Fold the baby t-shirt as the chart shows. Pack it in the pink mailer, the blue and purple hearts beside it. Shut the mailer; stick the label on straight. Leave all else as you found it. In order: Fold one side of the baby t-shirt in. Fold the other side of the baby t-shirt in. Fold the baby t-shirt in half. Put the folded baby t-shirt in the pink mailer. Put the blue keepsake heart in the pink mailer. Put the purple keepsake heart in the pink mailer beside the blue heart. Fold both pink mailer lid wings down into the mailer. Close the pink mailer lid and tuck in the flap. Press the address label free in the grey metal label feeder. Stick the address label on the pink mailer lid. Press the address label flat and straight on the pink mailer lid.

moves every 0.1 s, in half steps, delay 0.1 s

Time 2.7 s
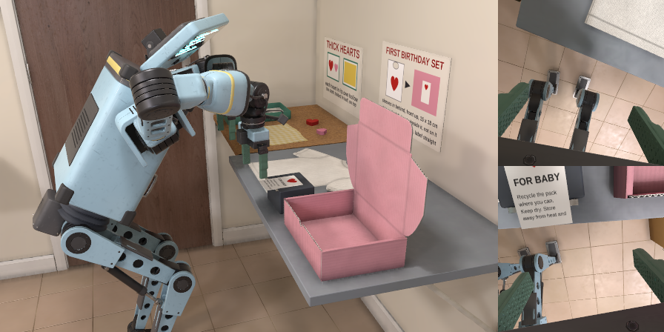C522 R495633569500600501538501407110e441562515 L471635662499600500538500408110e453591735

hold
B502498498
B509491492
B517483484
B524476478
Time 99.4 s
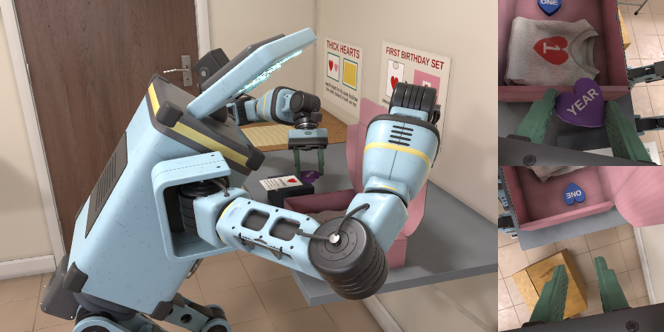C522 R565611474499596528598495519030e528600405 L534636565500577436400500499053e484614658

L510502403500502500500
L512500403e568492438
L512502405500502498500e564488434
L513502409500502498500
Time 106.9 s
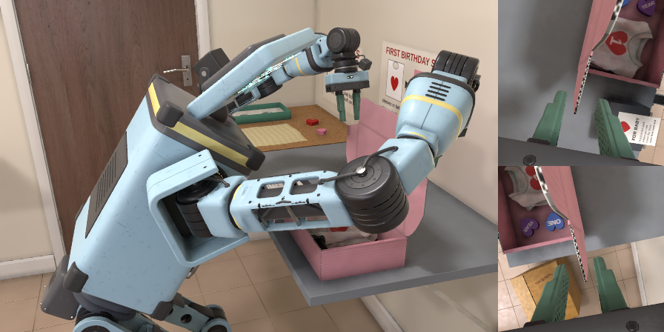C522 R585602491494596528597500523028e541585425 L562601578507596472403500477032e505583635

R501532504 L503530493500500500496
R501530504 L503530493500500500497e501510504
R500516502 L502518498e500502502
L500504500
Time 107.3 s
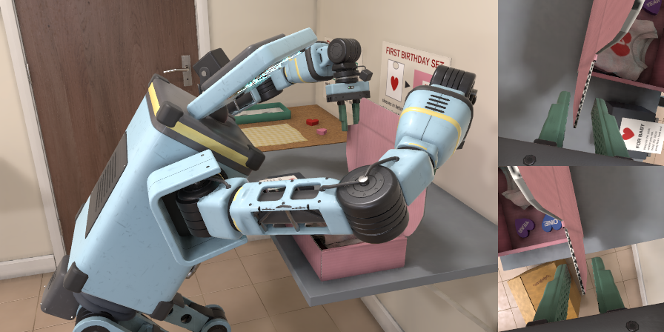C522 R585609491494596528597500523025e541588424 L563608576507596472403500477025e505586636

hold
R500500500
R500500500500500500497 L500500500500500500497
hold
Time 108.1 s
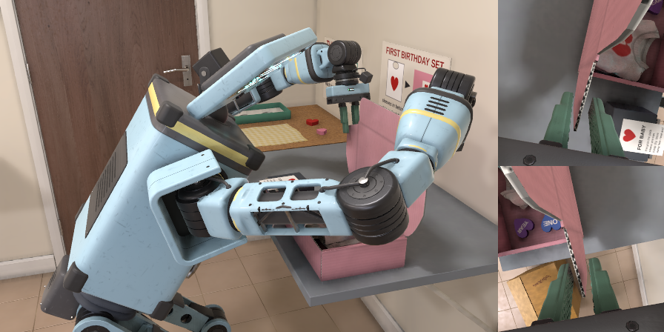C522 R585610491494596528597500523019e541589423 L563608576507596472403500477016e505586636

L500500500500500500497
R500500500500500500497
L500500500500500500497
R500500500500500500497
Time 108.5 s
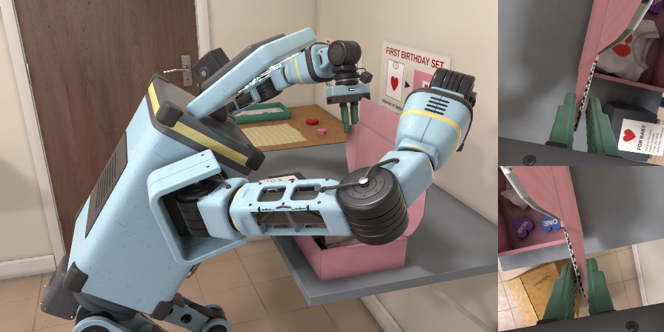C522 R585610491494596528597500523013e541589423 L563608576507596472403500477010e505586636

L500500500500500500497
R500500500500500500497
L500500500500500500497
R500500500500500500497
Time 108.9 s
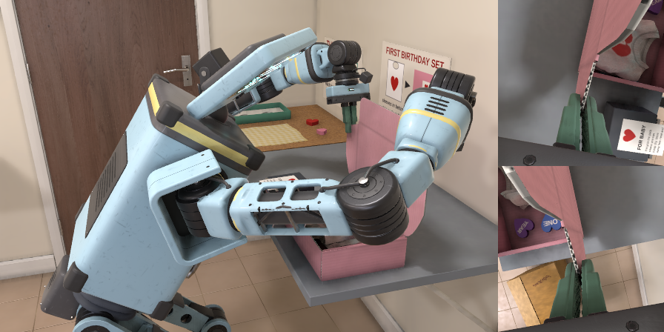C522 R585610491494596528597500523004e541589423 L563608576507596472403500477003e505586636

hold
hold
hold
L500500500500500500507
R500500500500500500507
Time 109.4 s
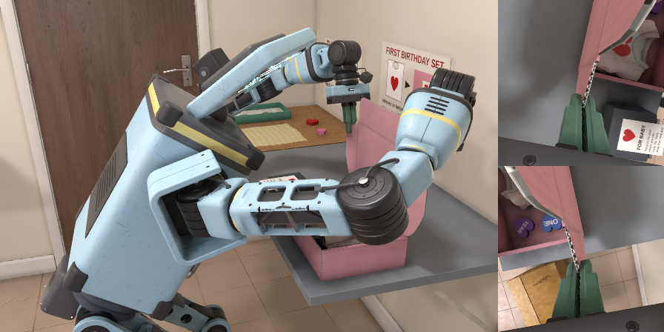C522 R585610491494596528597500523002e541589423 L563608576507596472403500477002e505586636

hold
hold
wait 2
R496500499500514500500 L496500499500486500500
R491500497500530500500 L491500495500472498500
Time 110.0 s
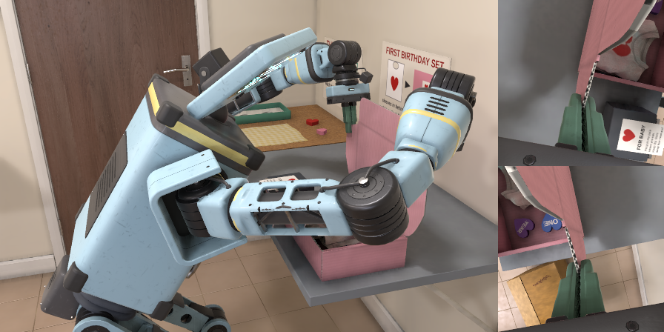C522 R584610491494596528598500522002e541589423 L563608576507596472403500475002e505586636

R489500498500534500500 L489498496500466498500
R488502500500534500500e487494482 L489498496498466500500
R488502500500534500500e484492480 L491500493498466500500
R488502502500534500500 L491500493498466500500
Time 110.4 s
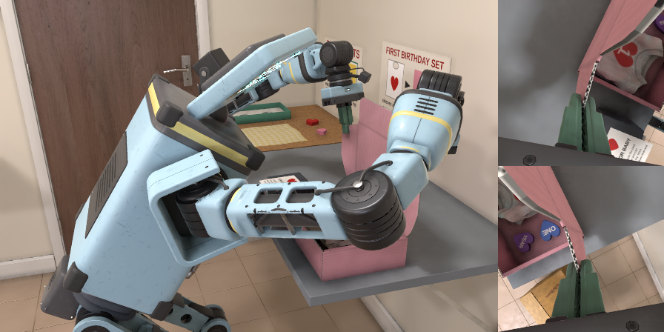C522 R582610491501596529600500497002e538588419 L560608575514596475412500452002e503585638

R490502502500536500500 L490498491500466500500
R490502502500536500500 L492498491500466500500e490484504
R490502504500534500500 L492500491500466500500e494482499
R491502506498534500500 L492500491500466500500e494484499
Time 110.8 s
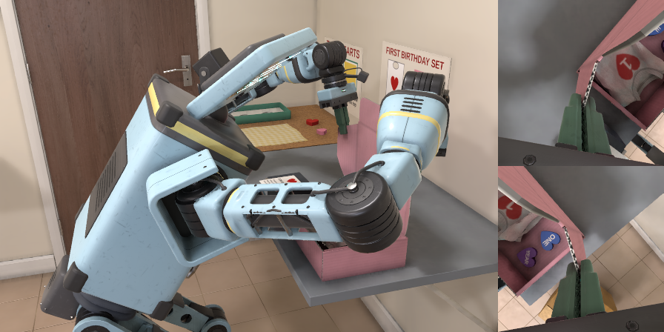C522 R579610492509595528596500471002e536587416 L558608574520596479427500431002e501583639

R491502506498534500507 L492500491500466500500
R491502506500534500500 L494498491500466500500
R491502506500536500500 L494498491500466500500
R491502506500536500500 L494500491500466500500
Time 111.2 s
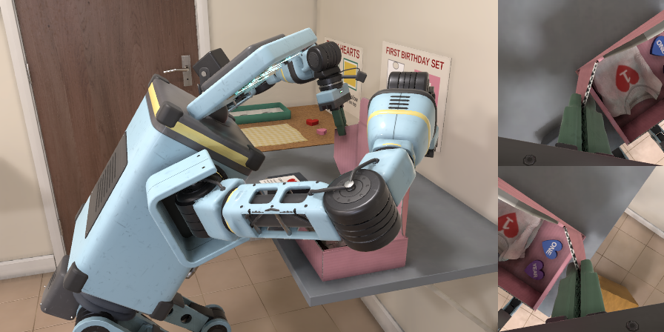C522 R577610493516595525585500447002e535586416 L557608572525596485448500415002e500580639

R493502507498534500500 L496500490500466498500
R493502507498534500500e499484506 L496500490500466500500
R493502507500534500500 L498500488500464500500
R493502507500536498500 L496500489500464500500
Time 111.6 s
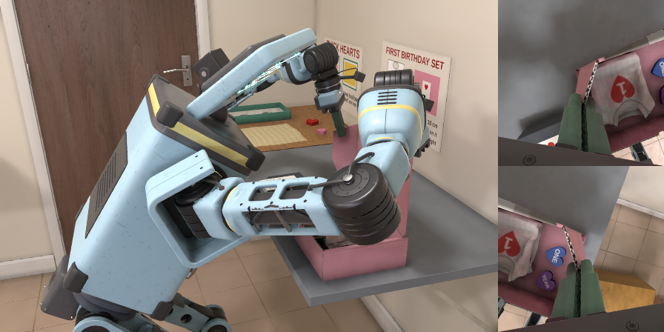C522 R575610495521596520569500428003e535584416 L556608569528596492471500404002e501577636

R495502507498536498500 L498500488500466500500e503480483
R495500509498536500500 L500500490500466500507e503478481
R497500509500536500500 L500500490500466500500
R497502509500534500500 L500500490500466498500
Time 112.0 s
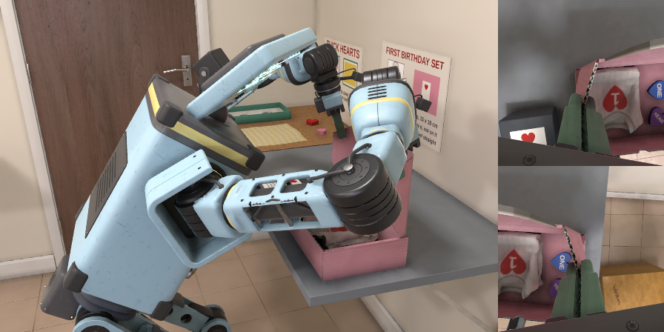C522 R573610497526596514548500412003e536581419 L555608567529596499497500400003e502573632

R497500509500534498500 L500500490500466498500
R497500509500536498500 L502498489500464500500
R500500510500536500500 L502498489500464500500
R500500510498536500500 L502500489500464500507
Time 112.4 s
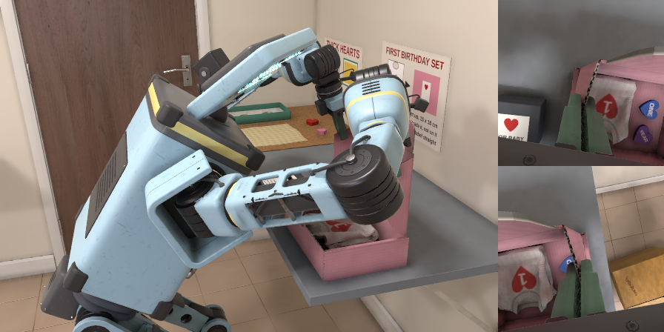C522 R572610499528596507524500403003e537579423 L555608564528596506523500403003e504570627

R500500510498536498500 L505500491500466500500e505482473
R499500508500534498500 L505500491500468500500
R501500504500522500500 L503500495502478500500
hold
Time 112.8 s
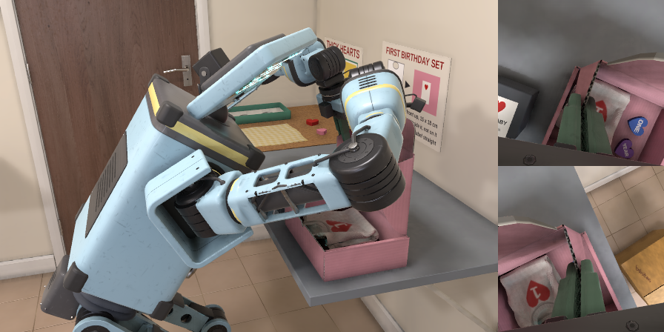C522 R572610502529596500501500400003e539576428 L556608562526596513545500410003e506567621

hold
hold
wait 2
L498500502500500500512
hold
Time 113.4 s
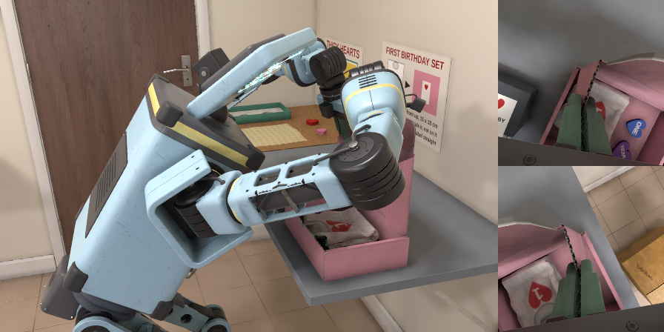C522 R572610502529596500499500400003e539576428 L556608562526596513546500411003e506567620

hold
hold
L500500498500500500514
hold
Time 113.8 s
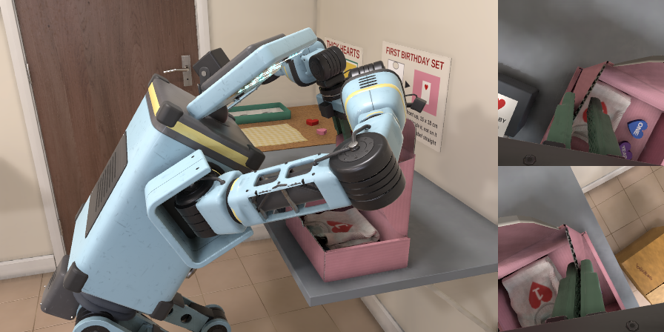C522 R572610501529596500499500400002e539576428 L556608562526596513546500411023e506567621

hold
L500500500
L500500500500500500515
hold
hold
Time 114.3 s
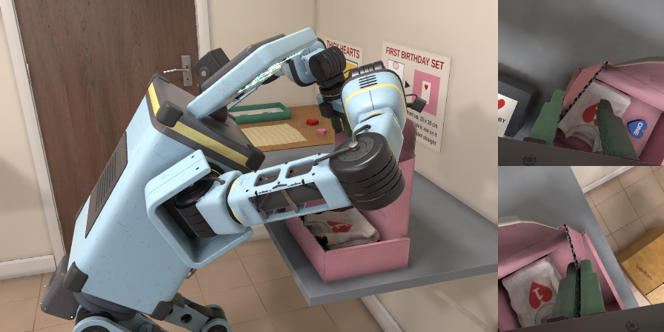C522 R572610501529596500499500400002e539576428 L556608562526596513546500411044e506567621

hold
hold
hold
L500500500500500500517
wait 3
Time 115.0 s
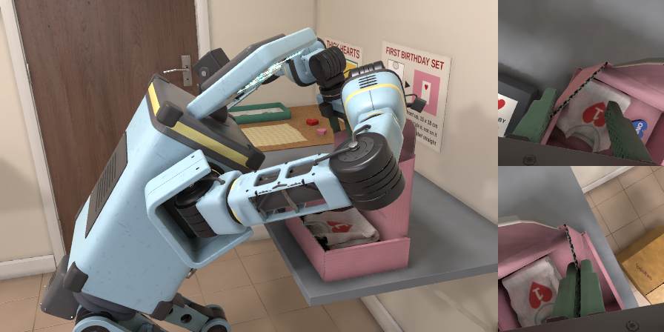C522 R572610501529596500499500400002e539576428 L556608562526596513546500411061e506567621

L500500500500500500517
hold
hold
hold
